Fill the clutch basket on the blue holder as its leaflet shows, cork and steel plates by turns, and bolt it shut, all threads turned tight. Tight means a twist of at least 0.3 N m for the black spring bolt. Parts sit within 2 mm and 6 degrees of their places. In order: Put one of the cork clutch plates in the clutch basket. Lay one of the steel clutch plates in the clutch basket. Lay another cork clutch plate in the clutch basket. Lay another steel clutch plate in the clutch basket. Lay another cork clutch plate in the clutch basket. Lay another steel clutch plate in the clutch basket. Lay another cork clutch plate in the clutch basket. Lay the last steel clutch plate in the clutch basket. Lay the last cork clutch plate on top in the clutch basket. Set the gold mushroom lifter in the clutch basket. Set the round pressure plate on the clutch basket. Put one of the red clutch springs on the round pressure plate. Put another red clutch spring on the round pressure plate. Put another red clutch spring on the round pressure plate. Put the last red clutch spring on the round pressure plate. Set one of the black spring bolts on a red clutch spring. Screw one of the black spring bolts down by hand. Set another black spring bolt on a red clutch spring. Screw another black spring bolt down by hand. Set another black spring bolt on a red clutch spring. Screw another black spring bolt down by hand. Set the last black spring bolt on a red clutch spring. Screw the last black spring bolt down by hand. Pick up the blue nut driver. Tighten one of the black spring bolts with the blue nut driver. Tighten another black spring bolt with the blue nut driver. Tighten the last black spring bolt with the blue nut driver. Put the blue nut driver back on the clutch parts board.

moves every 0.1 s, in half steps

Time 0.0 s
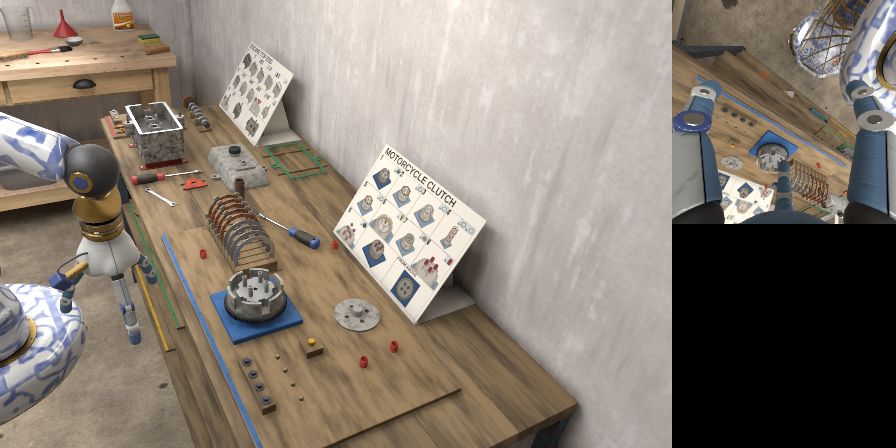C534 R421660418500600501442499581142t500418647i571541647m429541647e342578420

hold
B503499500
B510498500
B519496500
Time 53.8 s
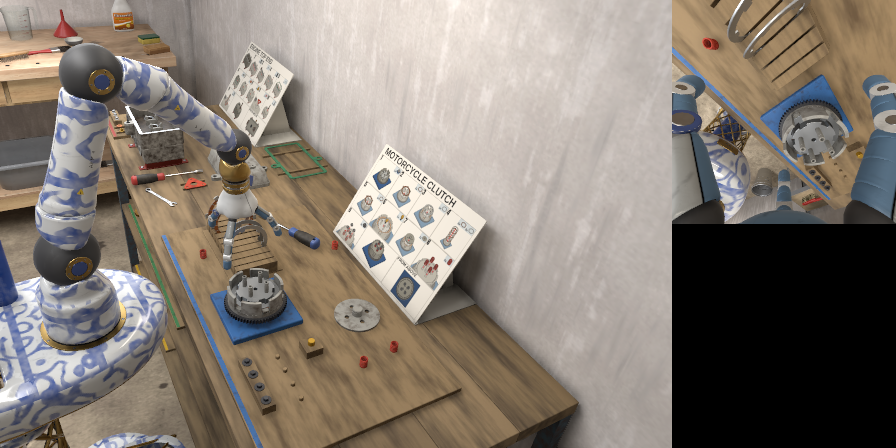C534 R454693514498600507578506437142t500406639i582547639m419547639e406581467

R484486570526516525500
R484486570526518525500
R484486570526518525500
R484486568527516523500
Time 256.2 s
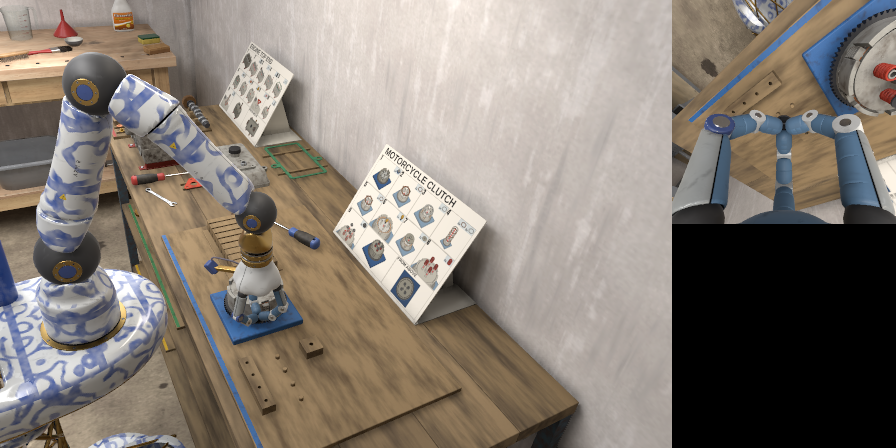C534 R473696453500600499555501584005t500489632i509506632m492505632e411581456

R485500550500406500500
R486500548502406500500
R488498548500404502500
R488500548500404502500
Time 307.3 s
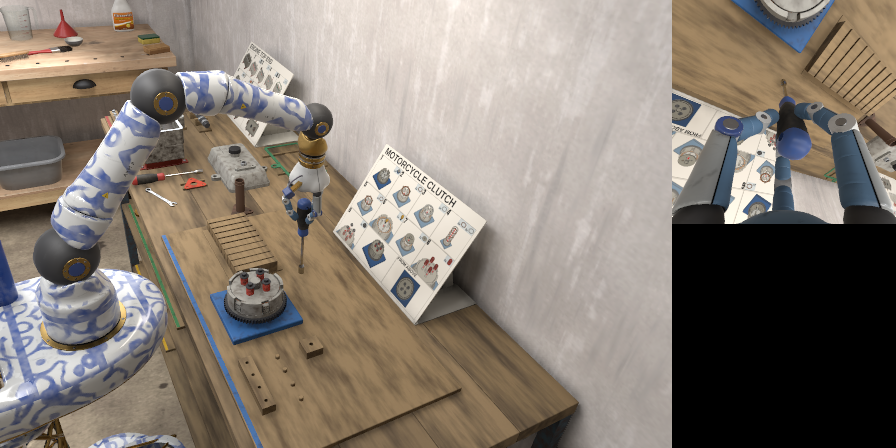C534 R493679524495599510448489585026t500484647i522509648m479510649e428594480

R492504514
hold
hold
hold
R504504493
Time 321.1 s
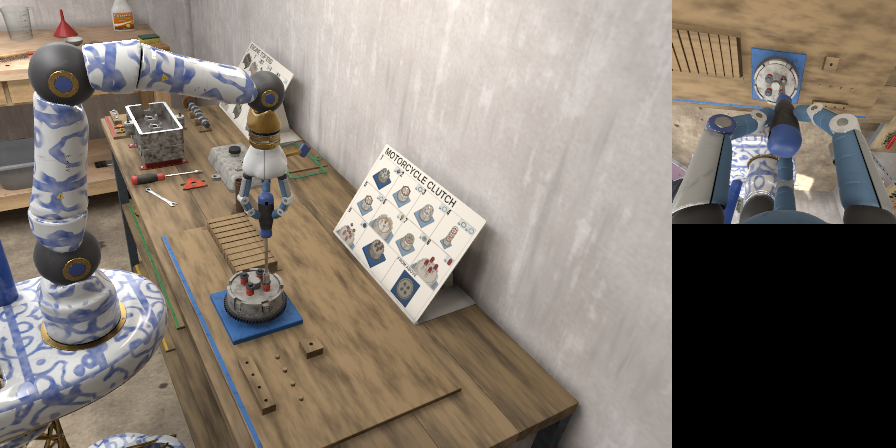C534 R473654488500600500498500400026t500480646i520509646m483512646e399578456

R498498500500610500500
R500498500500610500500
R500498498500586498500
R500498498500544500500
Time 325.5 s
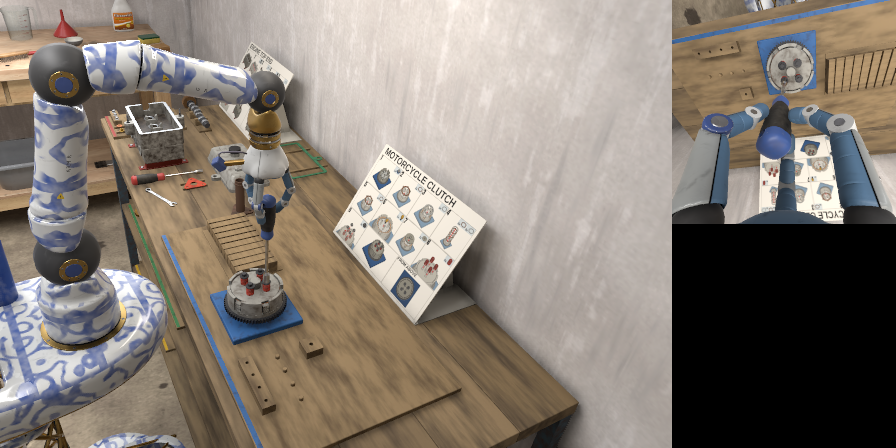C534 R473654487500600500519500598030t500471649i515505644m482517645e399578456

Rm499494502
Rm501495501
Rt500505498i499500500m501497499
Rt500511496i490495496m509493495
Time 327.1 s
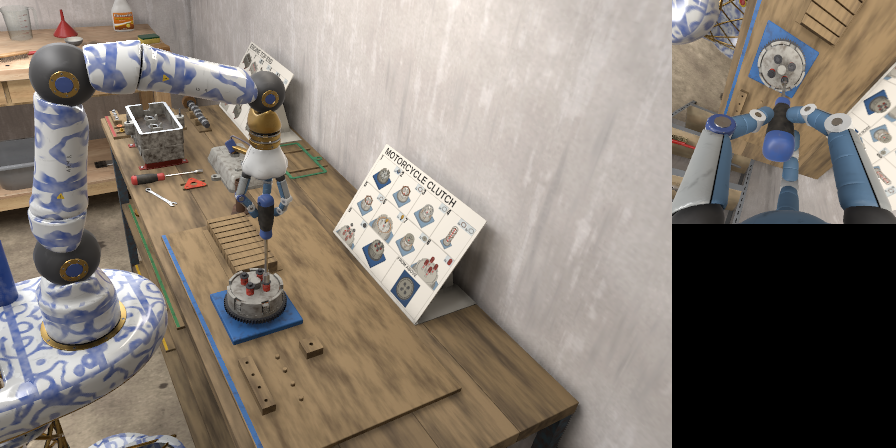C534 R473654487499600500590500544023t500478646i515503644m489519644e399578456

Rm504473491
R500498500500482498500i481505492
R500498500498446500500
R500498498498438500500t501515493i482505493m505474491
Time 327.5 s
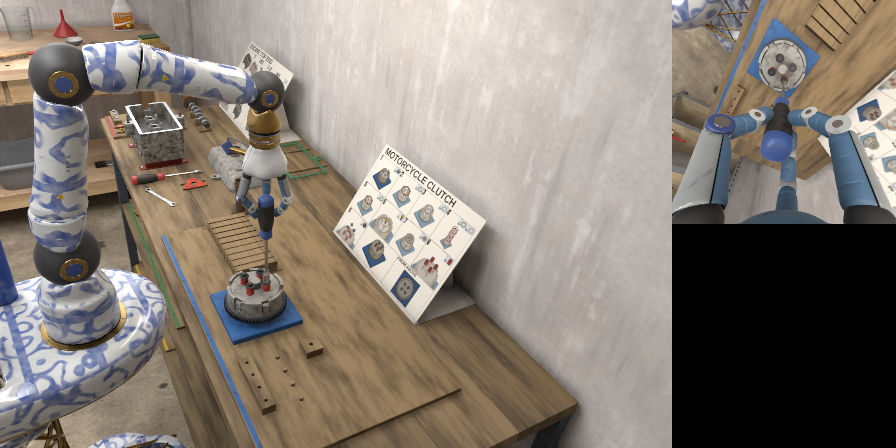C534 R473654488500600500580500560022t500477647i511508643m485516645e399578456

R500498500500466500500i486501494
Ri491497496
R498498500500500500500i495496497
hold
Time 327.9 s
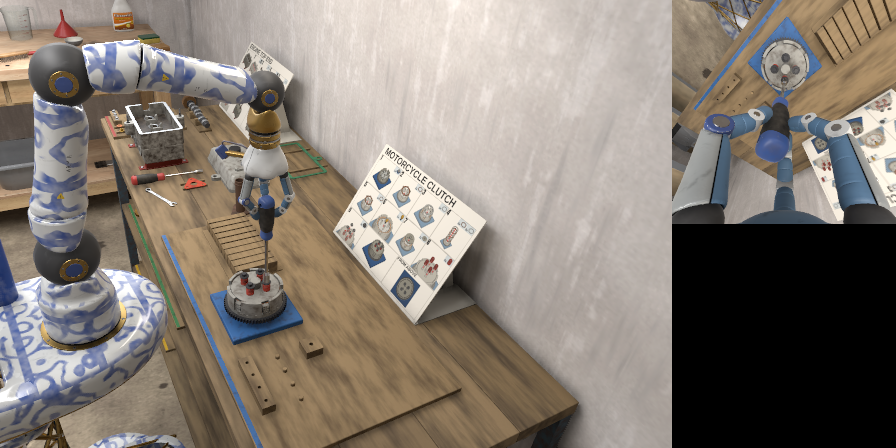C534 R473654487500600500570500572023t500477647i507510642m482513646e399578456

Ri495495497
Rt500509497i498498499m508492496
Rt500501500i500501500m501500500
Rt500499500i500501500m499500500
Rt500499500i501501500m498500500
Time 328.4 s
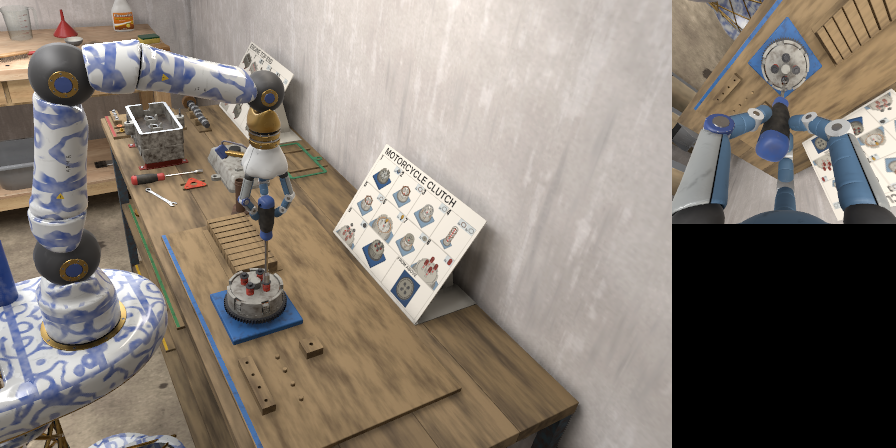C534 R473654487500600500570500572026t500475647i508511643m481515646e399578456

Rt500499500
hold
Rt500500499m499499500
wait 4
Rt500505500i505497504m498498501
hold
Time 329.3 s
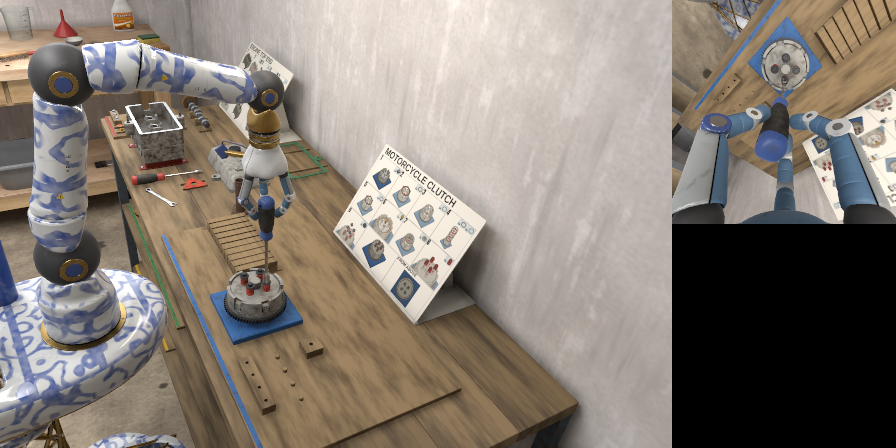C534 R473654487500600500570500571027t500475647i511510645m479515647e399578456

Rt500500499
Rt500499500i498497501m499498500
Ri496497500
hold
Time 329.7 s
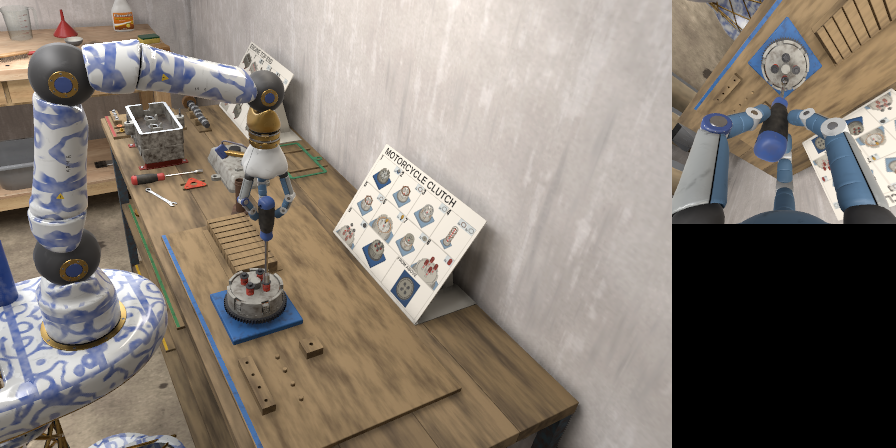C534 R473654487500600500570500571028t500474647i511507647m478514647e399578456

Ri495497500
Ri496497500
Ri495497500
Rt500506498i496498497m505496498
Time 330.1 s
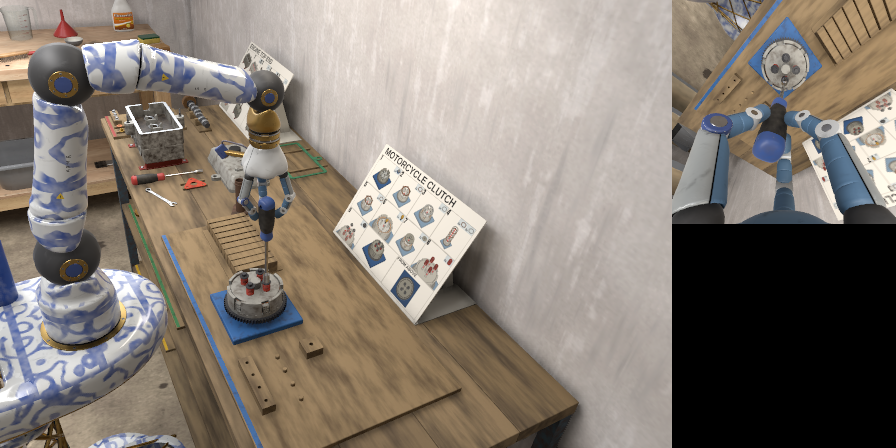C534 R473654487500600500570500571025t500473647i507504647m478513647e399578456

Rt500512495i490494492m513492494
Rt500514495i489493492m516491493
Rt500512495
Rm512491494
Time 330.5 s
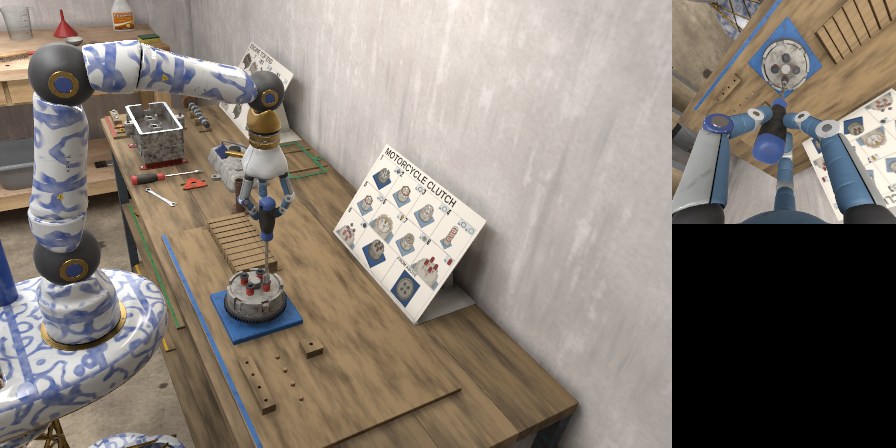C534 R473654487500600500570500571020t500476646i506504645m482513646e399578456

hold
Rm510490495
hold
R501500504498500500500
R499500510494500499500
R496500515492500498500
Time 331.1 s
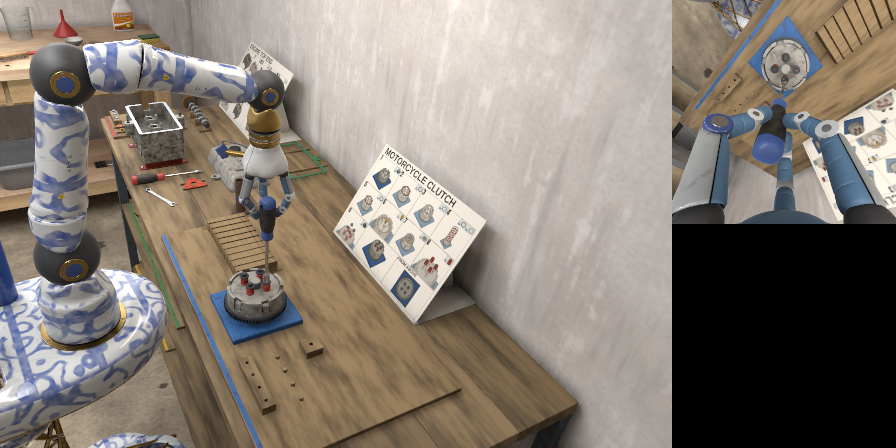C534 R473654488500600498570501571020t500476646i505504645m481513646e400578456

R496500517490500498500
R496500517490500498500i492493494m510489494
R497500518490500498500
R497500512492500498500
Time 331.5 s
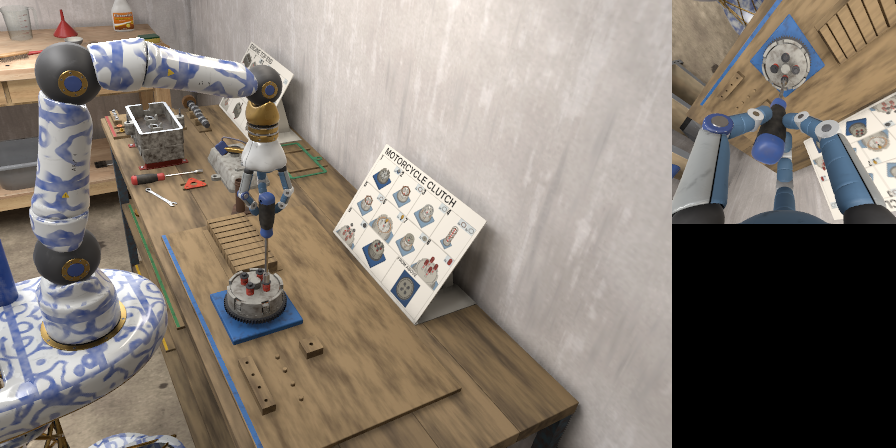C534 R472654492502600491570505571020t500476646i505504645m481513646e401578459

R499500506
hold
hold
Rt500495500i504502500m495503500
Rt500492500m496502499
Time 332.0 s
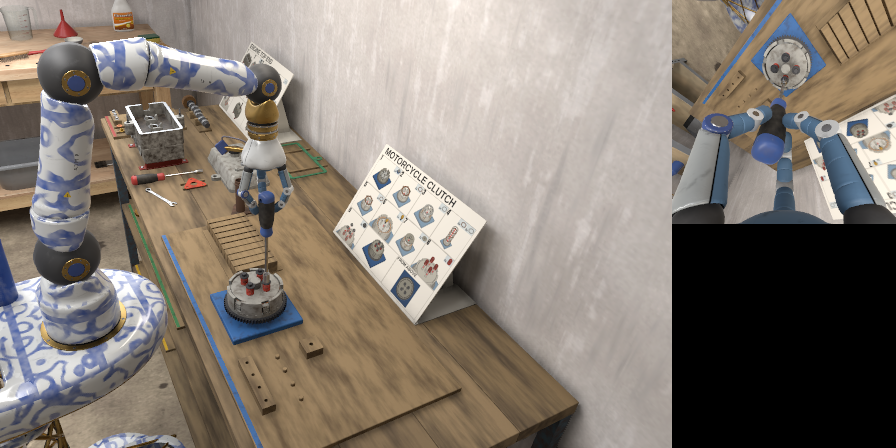C534 R472655493502599489570506571020t500476646i505504645m481512646e401579459

hold
R500498500i504503500m495503500
Rt500501500i504502500m497501501
Rt500503500i505503501m498500501
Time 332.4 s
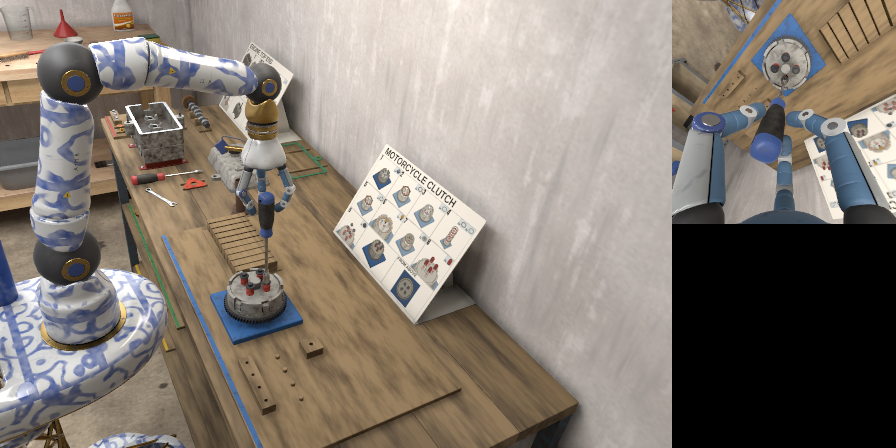C534 R472654493502599489570506571033t500468646i510506645m475516645e401579459

Ri506503501m500499501
Rt500502500
Ri503502501
Ri502501501
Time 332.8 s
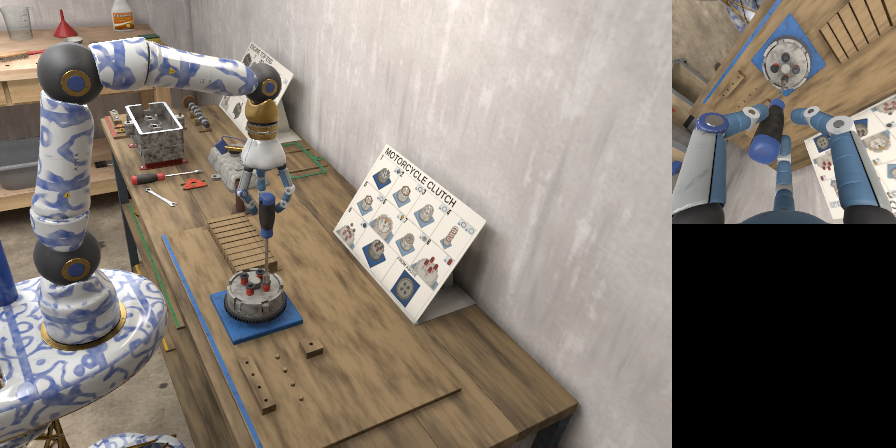C534 R472654493502599489570506571034t500471646i515509646m475515646e401579459

hold
hold
hold
hold
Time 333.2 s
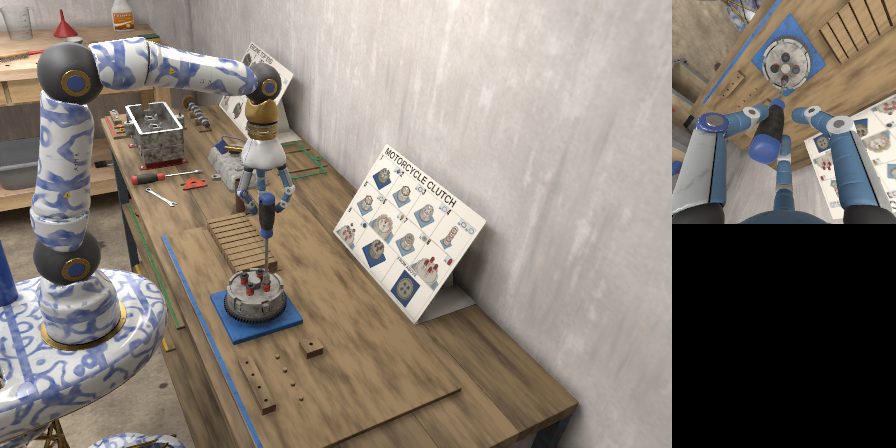C534 R472654493502599489570506571035t500472646i516510647m475515646e401579459

hold
hold
hold
hold
hold
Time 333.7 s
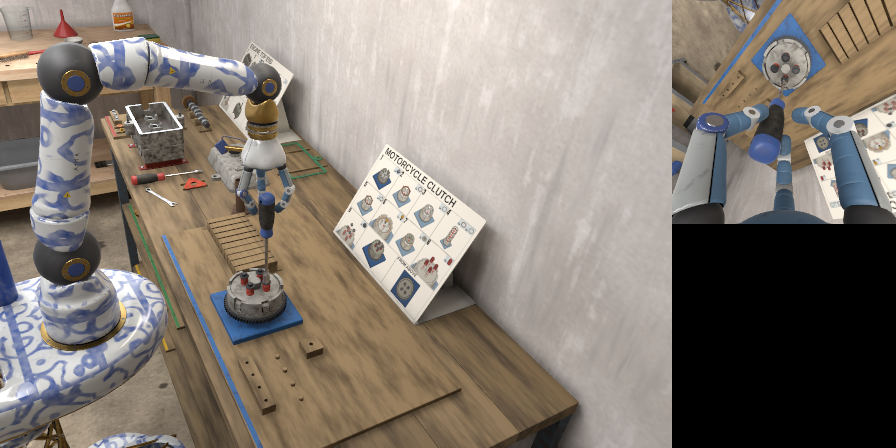C534 R472654493502599489570506571035t500472646i516510647m475515646e401579459

R500500494504500499500
R499500489506500500500
R500498485508500502500
R502498486508500502500
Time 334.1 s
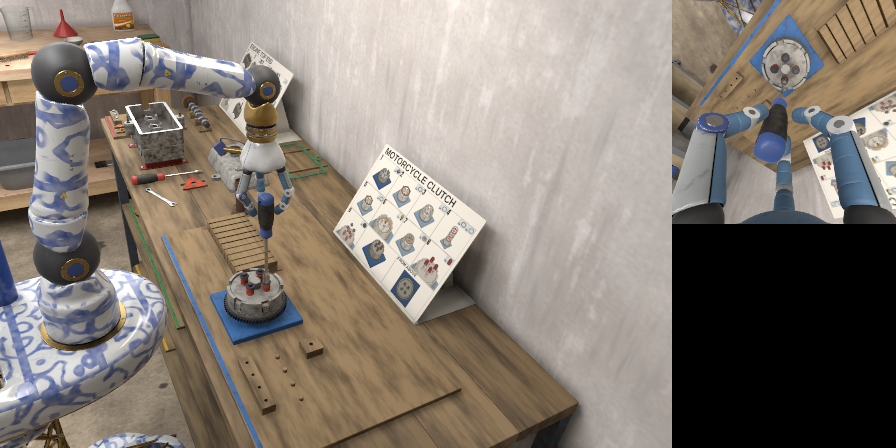C534 R472654490502600494570503571035t500472646i516510647m475515646e400578457

R505498487508500502500
R505498489506500501500
hold
R500500498
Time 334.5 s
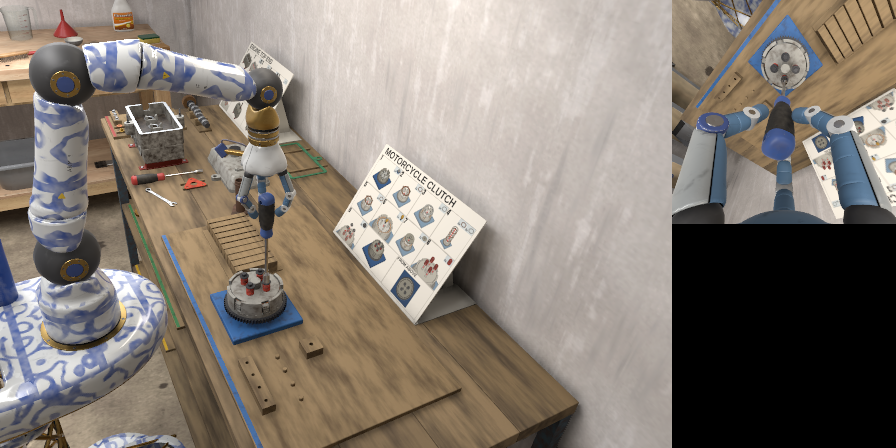C534 R473654489501600497570501571035t500472646i516510647m475515646e399578456

hold
hold
Rt500506500i503502500m505497500
hold
hold
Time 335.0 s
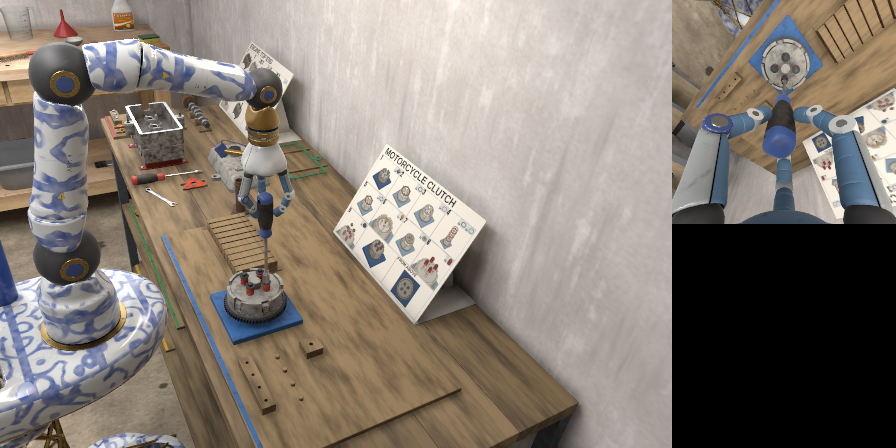C534 R473654489501600497570501571031t500476646i518511647m478513647e399578456

Rm502498500
Rt500502500m503497500
Rm504496499
Rt500503500m505494499
Rm505494498
Rt500504499m505494498
Rt500505498m505494497
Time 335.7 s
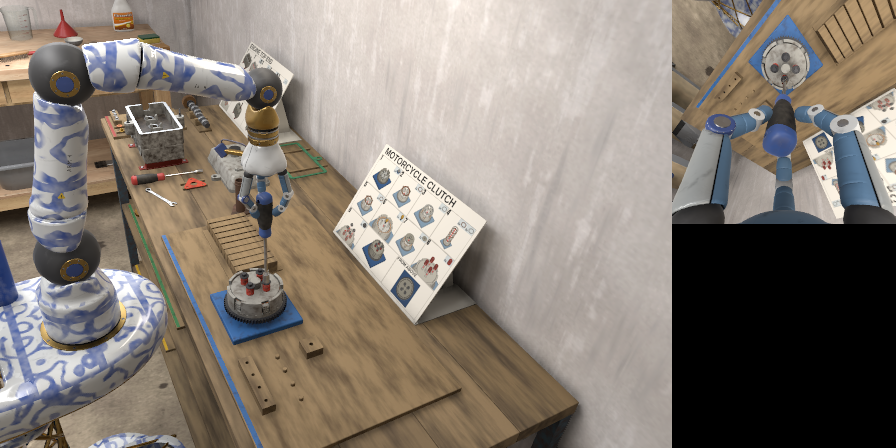C534 R473654489501600497570501571030t500477647i519512647m481511647e399578456

hold
hold
R501500494503500503500
R502500490505500503500
R504500491
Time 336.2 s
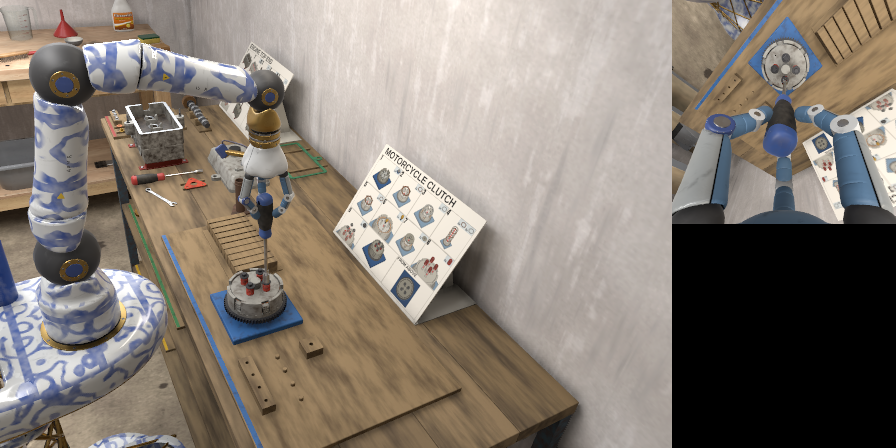C534 R473654487500600499570501571029t500477647i519512647m481511647e399578456

R501500496502500500500
hold
hold
Rt500501500i497498500m500499500
Ri495497500
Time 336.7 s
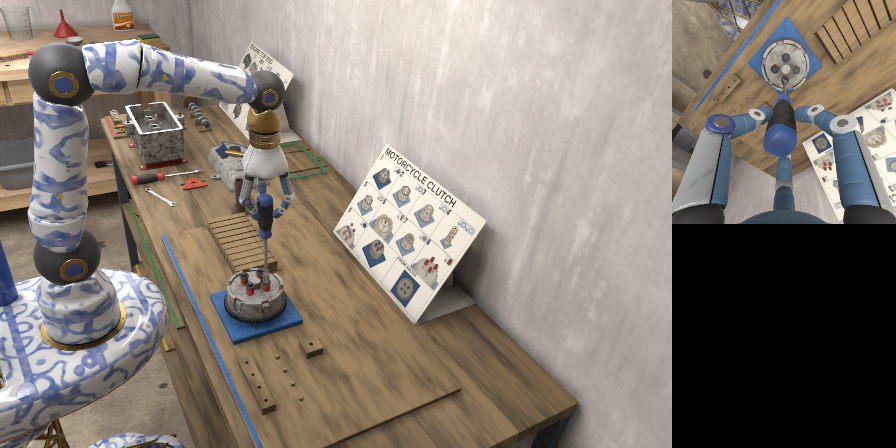C534 R473654487500600500570500571029t500477647i518511647m480512647e399578456

hold
Rt500503499i499499499m503498499
Rt500509497i493495496m510494496
Rt500514494i486492492m517490492
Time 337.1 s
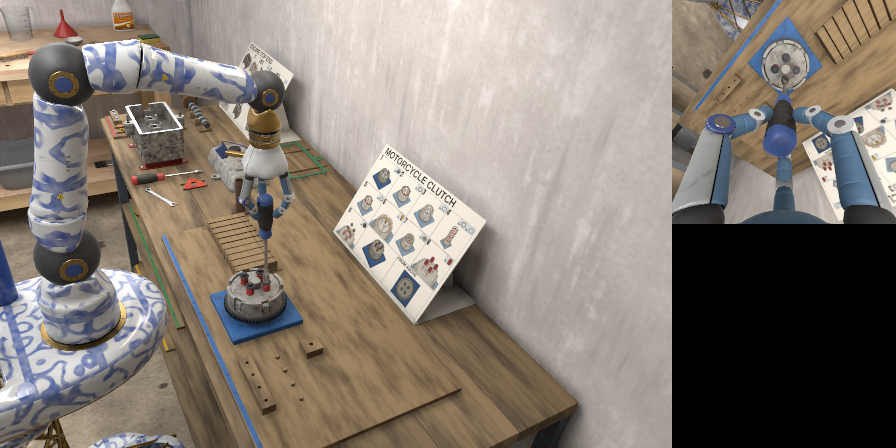C534 R473654487500600500570500571027t500477647i517510647m481512647e399578456

R500500500500508500500i487492493m515490493
R500500500500546500500t500512495
R500500500500582498500m514490493
R500500500500564498500i486493493m513489493
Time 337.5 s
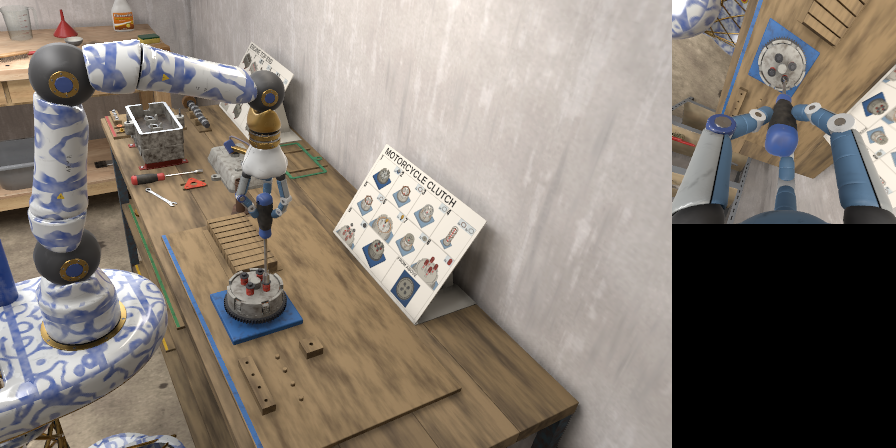C534 R473654487500600500588500547026t500478647i519507647m485514646e399578456

R500500500502526500500t500513494i481495491m510485492
Rt500515493i476497489m509482492
R500500498500502500500t500516493i474496488m510480491
Ri474497488m509479491
Ri474498489
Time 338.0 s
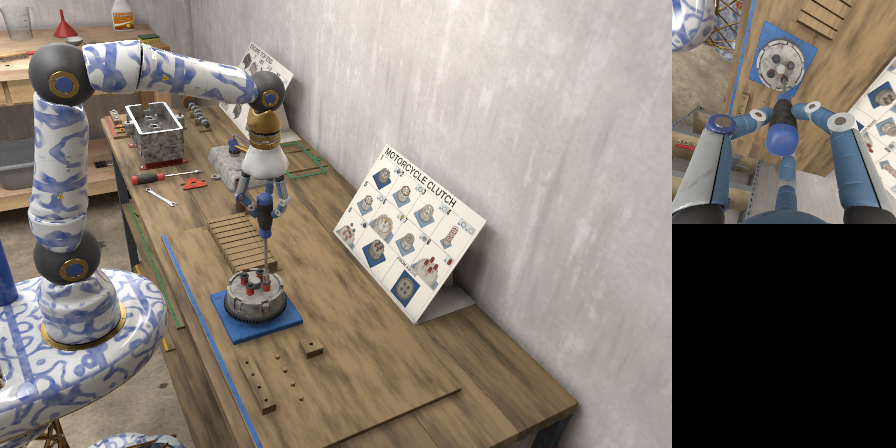C534 R473654487500600500593500537026t500478646i521506647m487515646e399578456

R500498500500506500500m508478491
R500498500500526500500i474499488
R500500500500542500500i473499488m508477490
R498500500500534500500
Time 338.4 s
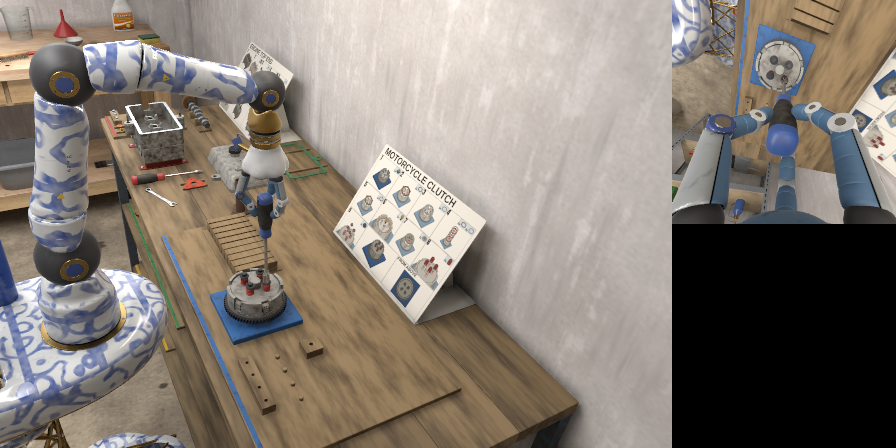C534 R473654488500600500596500527026t500479646i520507646m486515646e399578456

Rt501516493i474499488m508476490
hold
Rt501515493i473500488m509476490
R500498498500508500500
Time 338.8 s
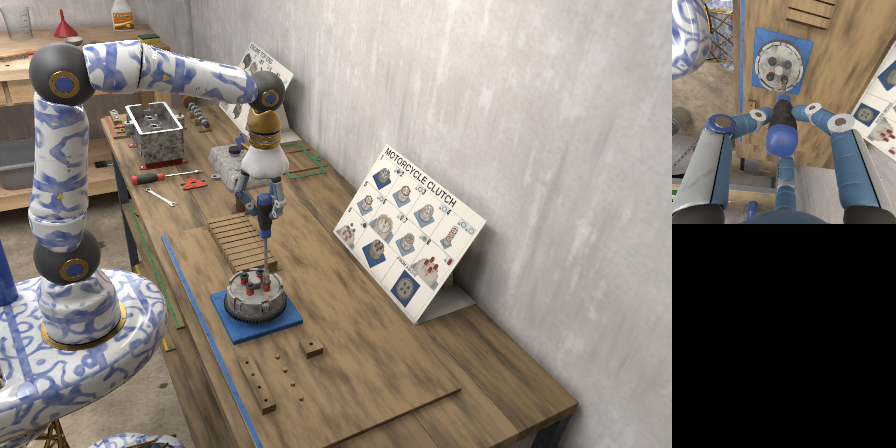C534 R473654488500600500599500517026t500478646i519508646m485514646e399578456

R500498498500538498500
R500500500500564498500
R498498500500550500500
R498498500500522500500t501515493i473500488
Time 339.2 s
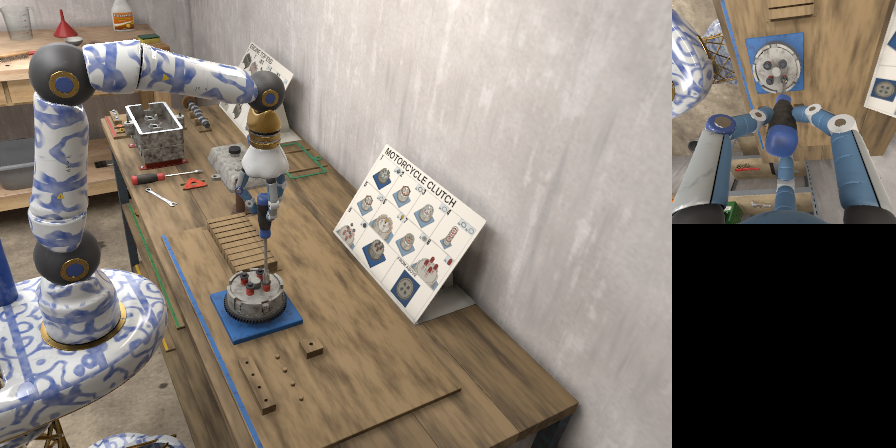C534 R473654487500600500599500487026t500478646i517509646m483513647e399578456

Rt501515493
Rt501515493i476499488m513477488
R500500500500510500500t501515493
R500498500502548500500t501515493
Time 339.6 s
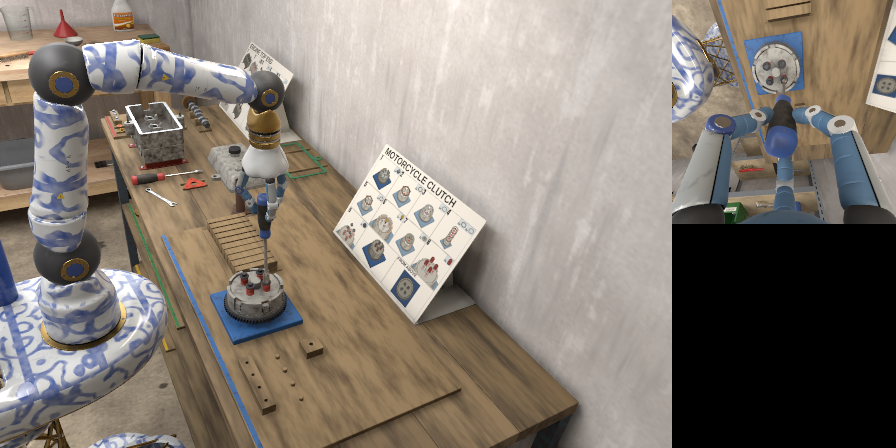C534 R473654488500600500598500480026t500479646i517510646m482513647e399578456

R500498500502582500500t501515493
R499500498500566500500t501515493
R499498498500530500500t501515493
Rt501515493
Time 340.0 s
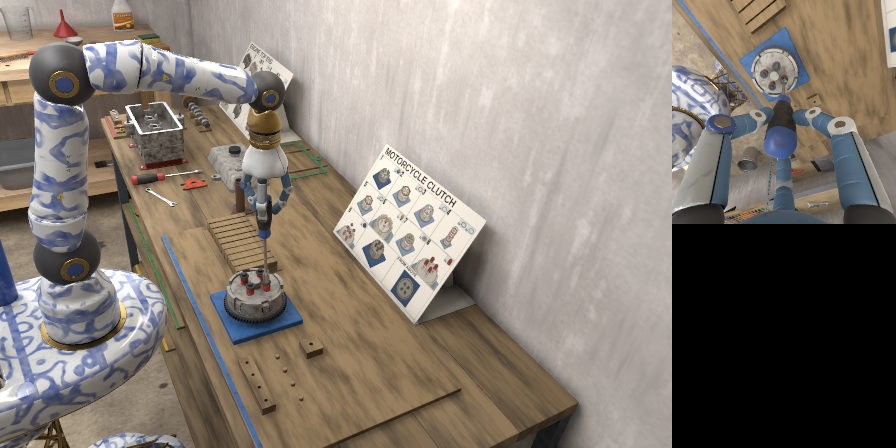C534 R473654487500600500585500447026t500478646i515511646m480511647e399578456

Rt501515493i479497489
R500498500500510498500t501515494i479497490
R500498500500548498500t501515493m515479488
R498498500500582500500t501515493
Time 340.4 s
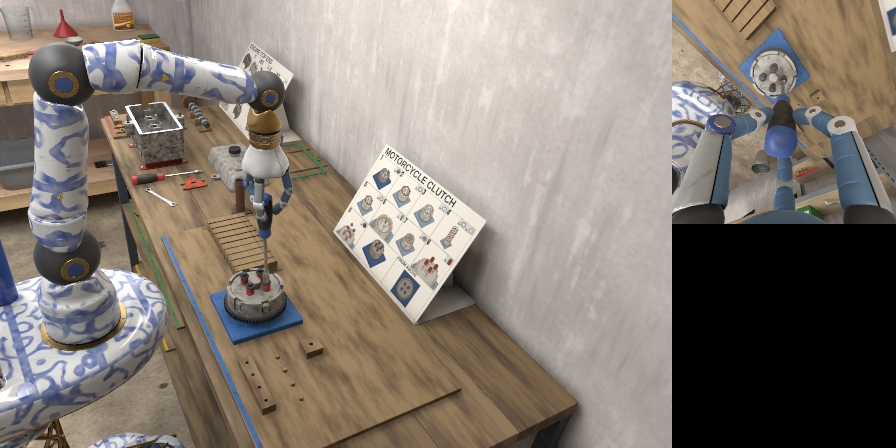C534 R473654488500600500571500430026t500478646i516510646m482513646e399578456

R498500500500566500500t501516493
hold
hold
R500498500500504500500
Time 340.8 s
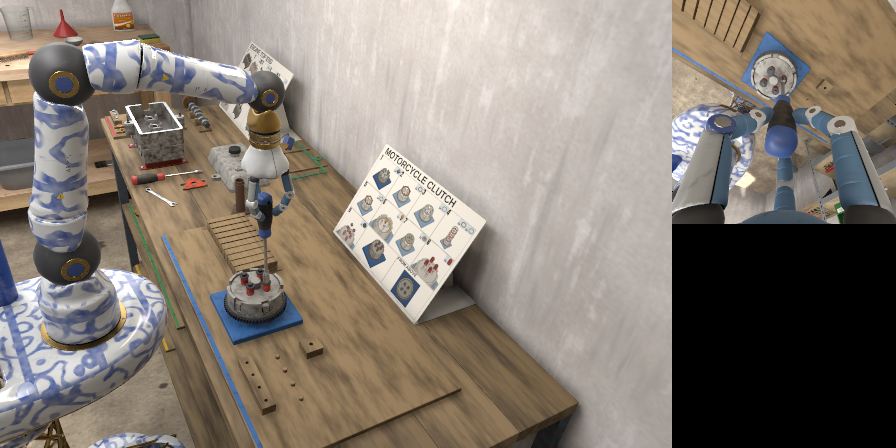C534 R473654488500600500556500417026t500478646i516510646m482513646e399578456

hold
hold
R499500498500530500500
R499500498500552500500
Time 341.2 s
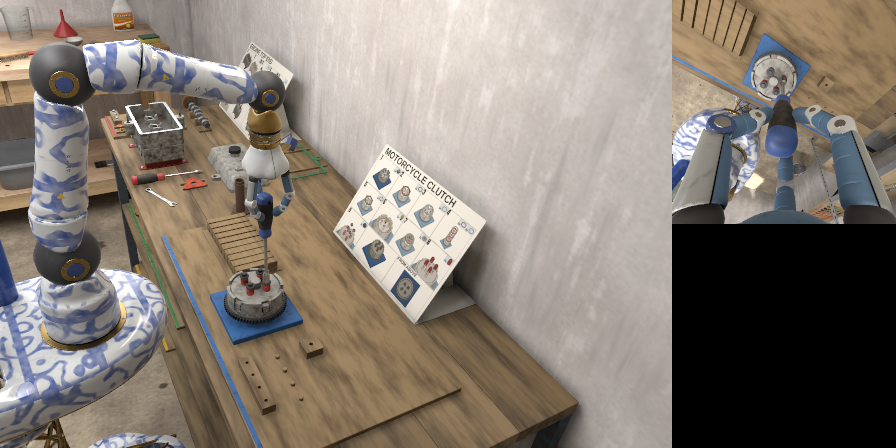C534 R473654487500600500545500411026t500478647i517509646m483513646e399578456

R498498500500542500500t501516493i476499488
hold
Rt501516493i474499488m511476489
Rt501516493
R500500500500508500500t501516493
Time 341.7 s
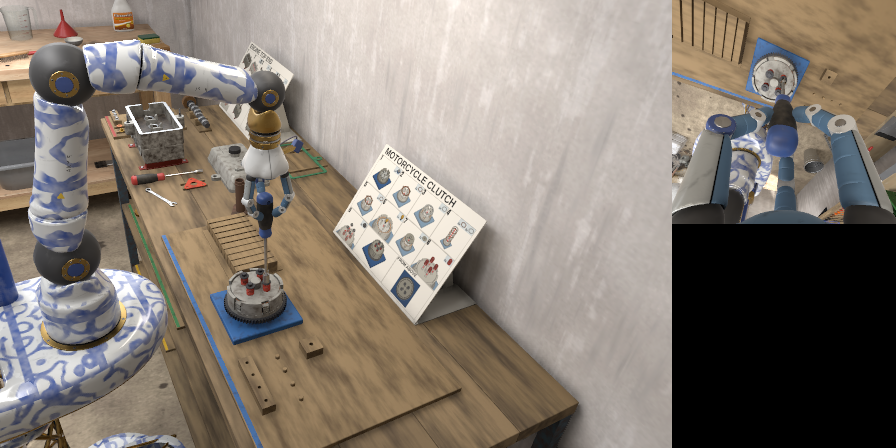C534 R473654487500600500535500406026t500478647i518509646m484514646e399578456

R500500500500528500500t501516493
R498498500500544500500t501516493
R498498500500536500500t501516493
Rt501516493
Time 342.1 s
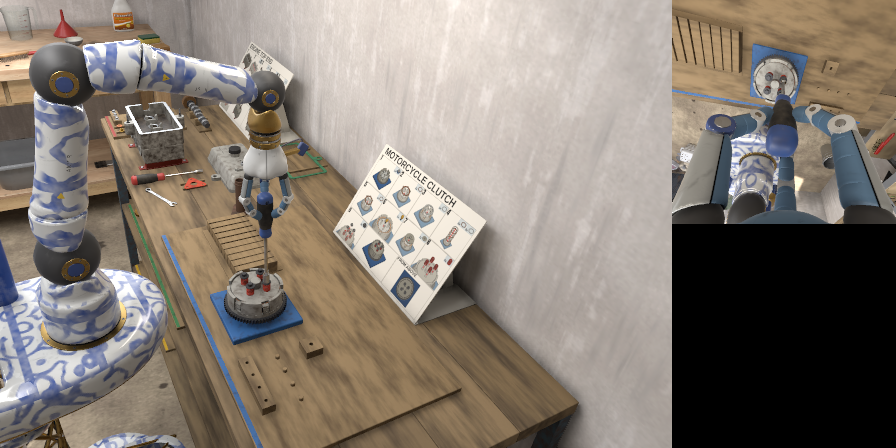C534 R473654487500600500515500401026t500478647i518509646m484514646e399578456

Rt502516493
Rt502516493
R500498500500506500500t502516493
R500498500500522500500t502516493
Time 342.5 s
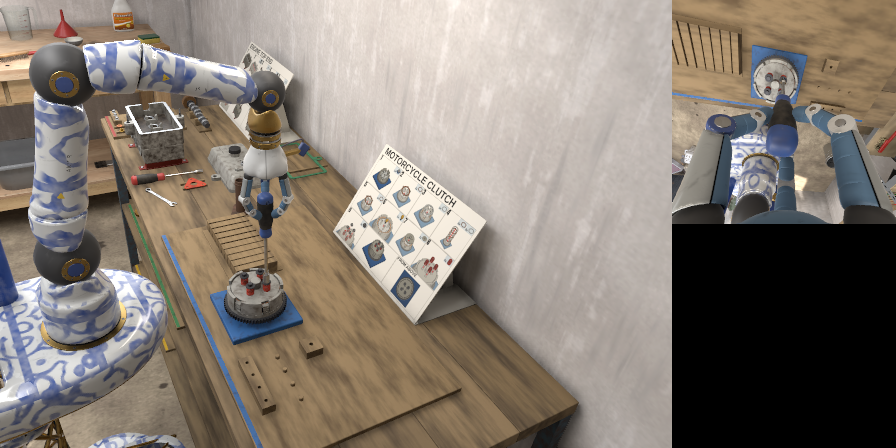C534 R473654487500600500513500401026t500478647i518509646m485514646e399578456

R498500500500534500500t502516493
R498500500500528500500t502516493
Rt502516493
Rt502516493m509476490
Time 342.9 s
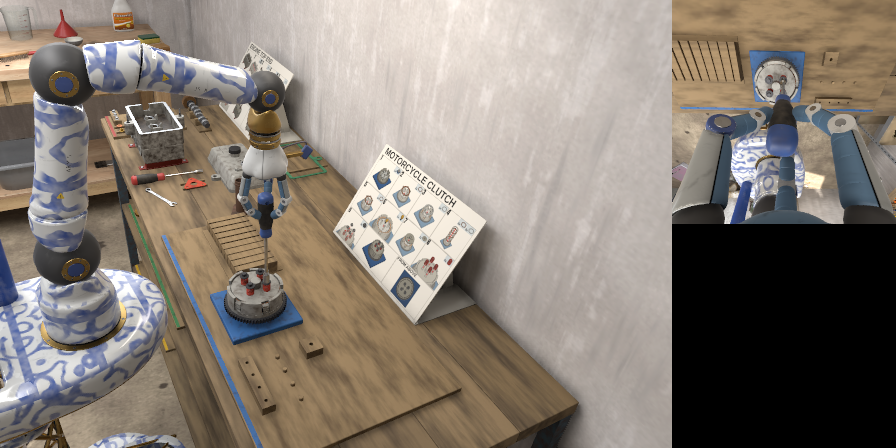C534 R473654487500600500499500400026t500478647i519509646m486515646e399578456

Rt502516493
R500498500500508500500t502516493
R500498500500522500500t502516493
R498500500500534500500t502516493
R500498500500528500500t502518492i484492491m505478491
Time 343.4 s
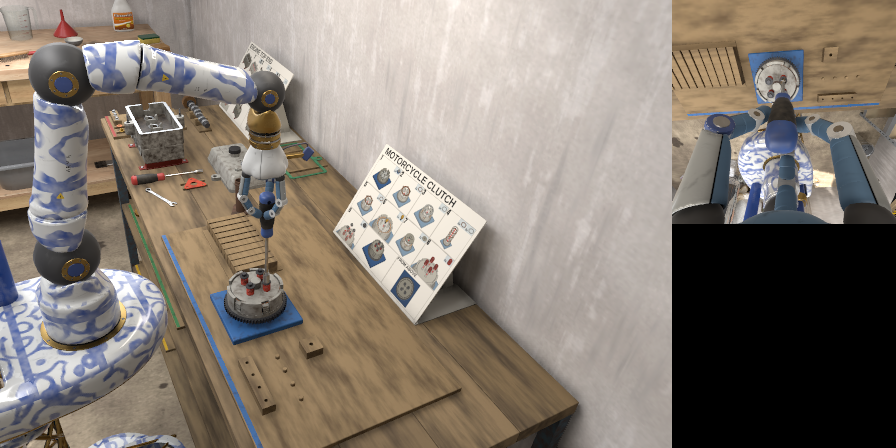C534 R473654487500600500487500401022t500477647i505517643m487510645e399578456

Rt502518492i494487495m506482492
R502500500t502518492i495485495m507486493
Rt502518492i494484494m507488494
R500500500500504500500t501518492i494484494
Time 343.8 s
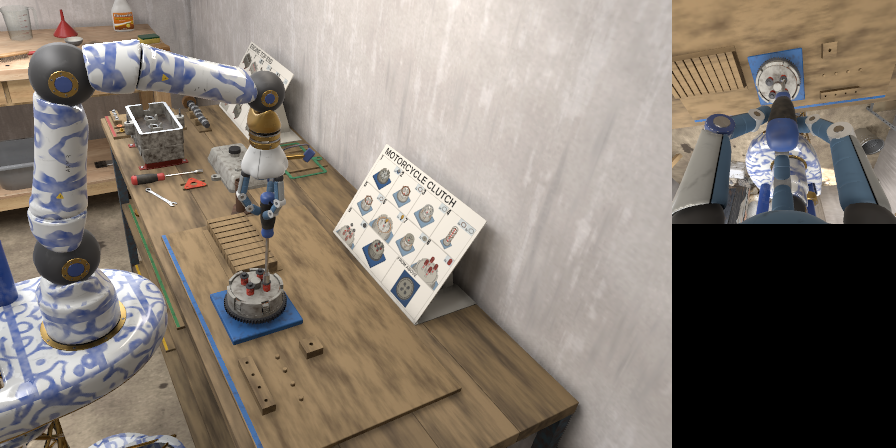C534 R473654487500600500482500402022t500476647i508516644m485505644e399578456

R502500500500520500500t501518492i494483494m506490495
R500500500500532500500t501519491i494482493m506491495
R500500500500526500500t501519492i493481493m505492496
Rt501519492i491480492m505493497
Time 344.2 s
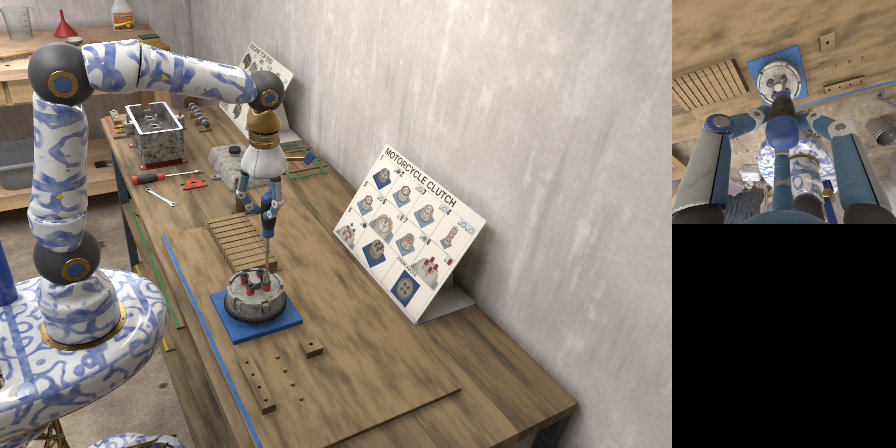C534 R473654487500600500468500405022t500476647i512515645m486505644e399578456

hold
Rt501519491i490479491m503495498
hold
R495502495t501520491i491478491m502496498
R488502491
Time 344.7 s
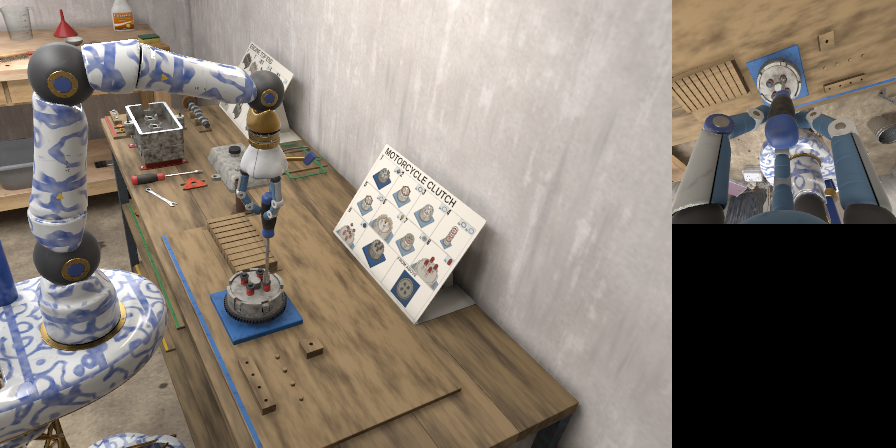C534 R473654487500600500467500406022t500475647i513514645m487504644e399578456

R489502493t501520490i491477490m502497498
hold
hold
Rt501521491m502498499
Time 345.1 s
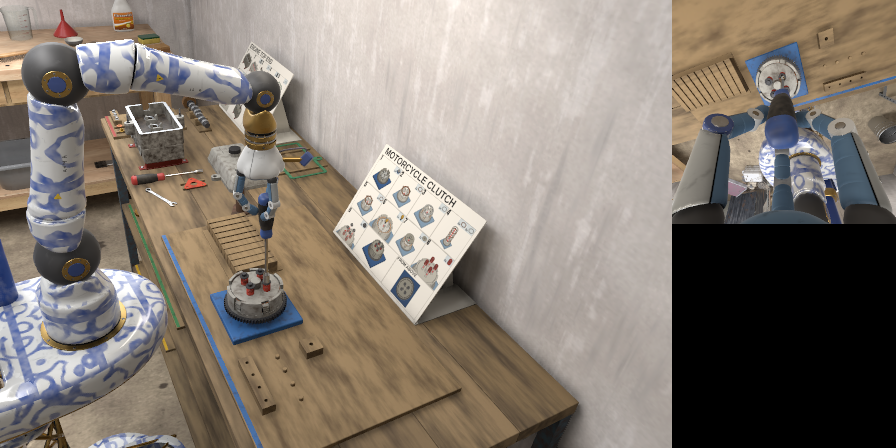C534 R471654486500600500466500406022t500475647i513513645m487504644e397578455

R498500500t500500499i501497498m496502499
Rt500496500i504502499
Rt500494499i504502499m496502499
Ri504503499m496502499
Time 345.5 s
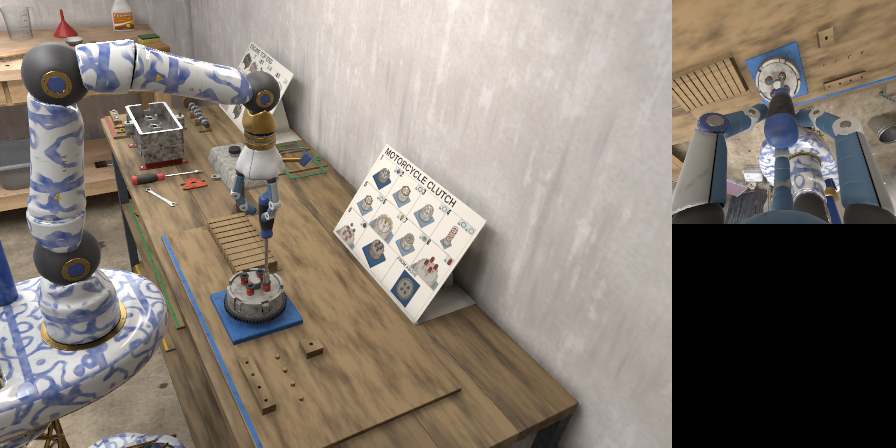C534 R471654486500600500466500406030t500470647i517514644m483506643e397578455

Rt500499500i505503500m496502499
Rt500503500i507502501m494505501
Ri506500502m493507503
Rt500503500i504499502m495505503
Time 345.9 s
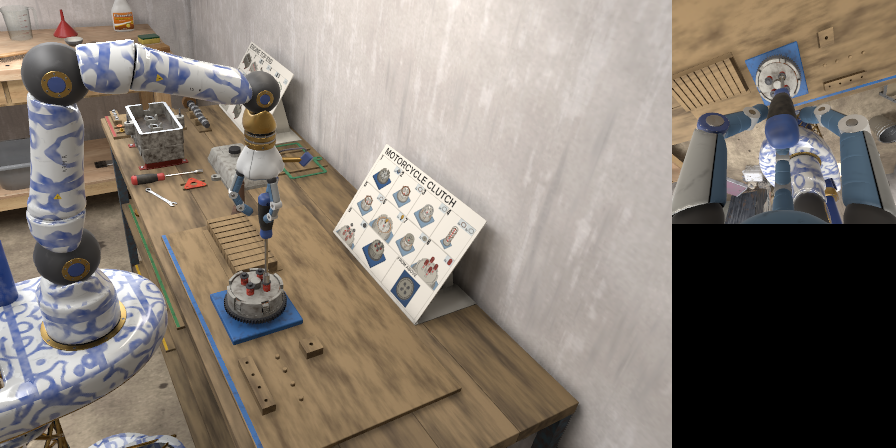C534 R471654486500600500466500406039t500472646i523516645m477511644e397578455

Rm497503502
hold
Rm499501501
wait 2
R511500497504500501500
R520500493508500502500
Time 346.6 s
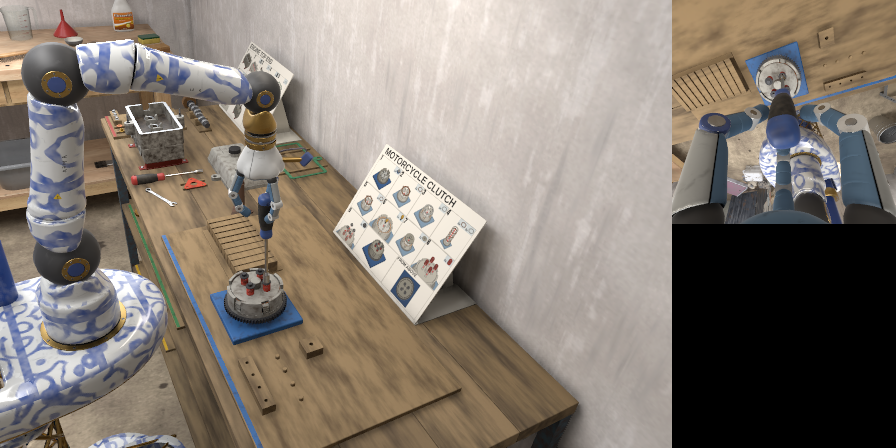C534 R472654486499600501466501406040t500473647i524516646m475514646e398578455

R518500494
hold
R500500500
hold
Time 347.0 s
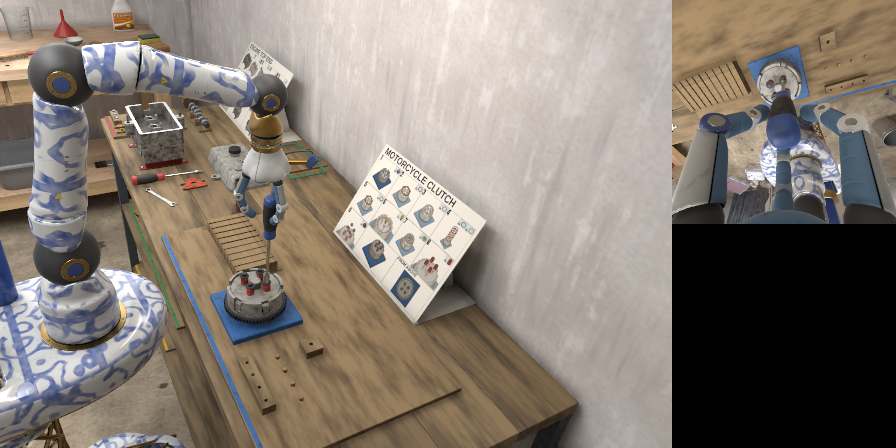C534 R474654485499600504466503406040t500473647i524516646m475514646e399578456

R500500500
R495500505
R489500510498500500500
R487500511496500499500i500499500
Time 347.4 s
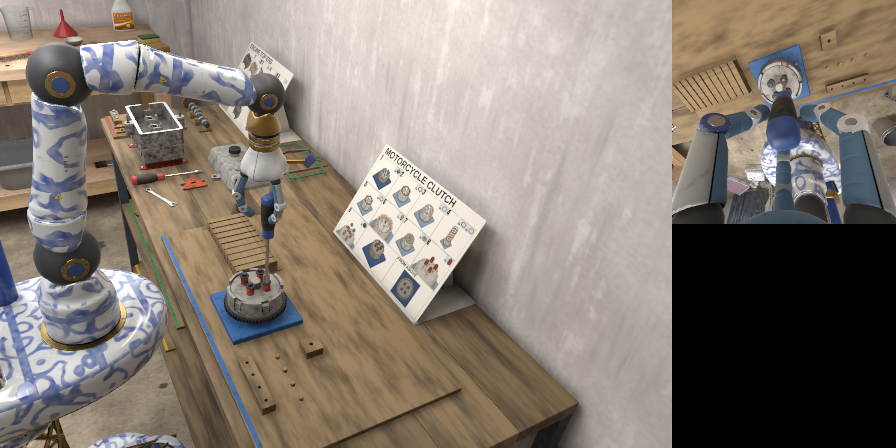C534 R473654487499600503466502406040t500473647i524516646m475514646e399578455

R487500511494500499500
R489498510
R492498506498500500500
hold
